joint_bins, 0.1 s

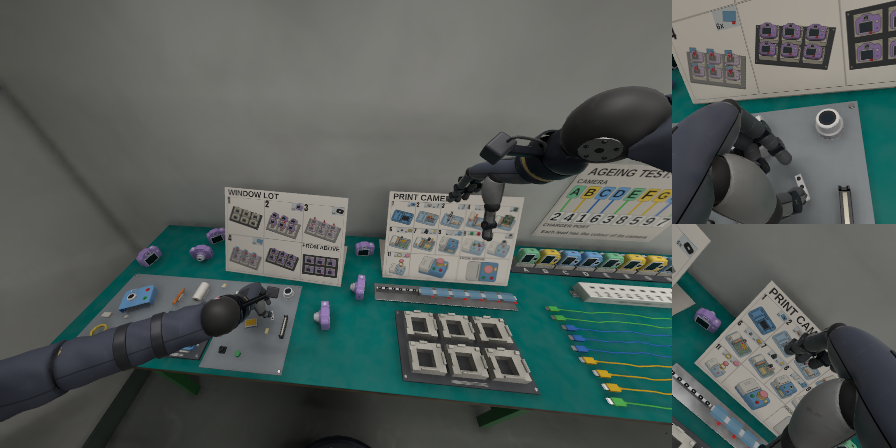R joints -4 119 20 126 95 -58 50, 451 -307 387, 0 0 -100, 100 0 0, 96, tips 15 -12 123, 21 106 124, 4 106 125, -13 107 122, -28 104 102. L joints 52 51 -84 117 19 -64 98, 491 148 51, 6 -27 -96, -98 -22 0, 12, tips 15 -27 124, 16 -66 125, 7 -44 74, -10 -40 66, -22 -39 60. Torso joints 740. Base. Camera 135 -10 657, 76 -8 -65, -11 -99 0

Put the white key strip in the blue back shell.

128 128 128 128 128 128 128 255 128 128 128 128 128 128 128 128 128 128 128 128 128 128 128 128 127 128 127 127 128 128 33 128 128 128 128 128 128 128 128 128 128 128 128 128 128 128 128 128 128 128
